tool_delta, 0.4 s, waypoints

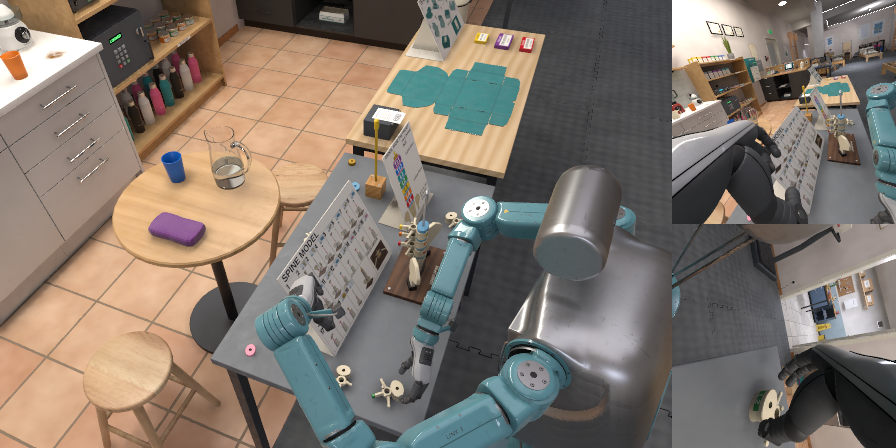R 130 1220 627, -47 88 -1, 1 0 -100, 58, tips 15 10 124, 23 83 125, 6 84 125. L -49 870 620, 43 88 22, 30 9 -95, 30, tips 16 -16 107, 16 -78 107, 6 -43 74. Base. Camera 1988, -3 71 70, 100 4 0

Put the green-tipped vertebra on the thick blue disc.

R500501529500500500478t500512500i500487500m500487500 L500500500500500500499t499500501i500500500m500500500 B500500500
